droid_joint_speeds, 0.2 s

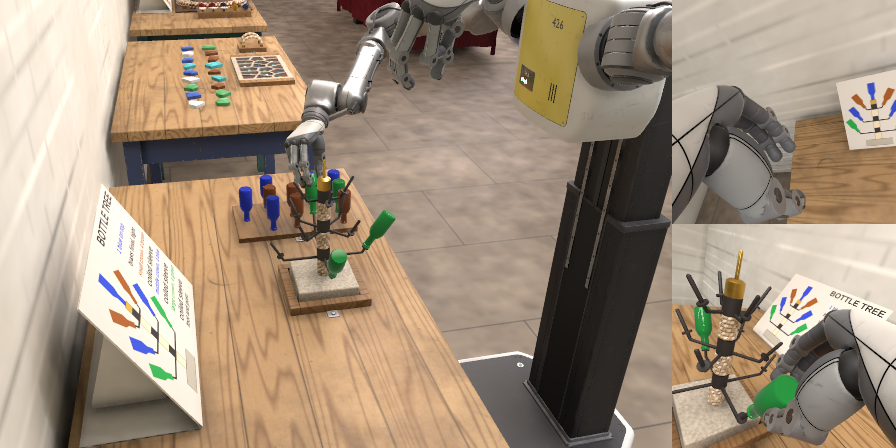R joints 41 66 -68 118 60 -12 27, 571 -145 953, -1 50 -87, 71 61 35, 25, tips 15 28 134, 26 70 135, 7 70 135, -11 47 60. L joints 104 101 -75 109 -89 80 -120, 529 383 1345, 7 -16 -99, -91 -42 0, 39, tips 14 -23 134, 26 -78 136, 7 -78 136, -11 -43 71. Torso joints 810. Base. Camera 825 1168 1577, -20 -85 -48, -97 22 1

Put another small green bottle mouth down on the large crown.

[-0.15, -0.22, 0.07, -0.14, -0.20, -0.05, 0.02, 0.90, 0.000, -0.001, -0.005, 0.000, 0.000, 0.000, 0.000, 0.000, 0.000, 0.000, 0.000, 0.000, 0.00, 0.00, 0.00, 0.00, 0.00, 0.00, 0.00, 0.62, 0.000, 0.000, 0.000, 0.000, 0.000, 0.000, 0.000, 0.000, 0.000, 0.000, 0.000, 0.000, 0.000, 0.000, 0.000, 0.00]
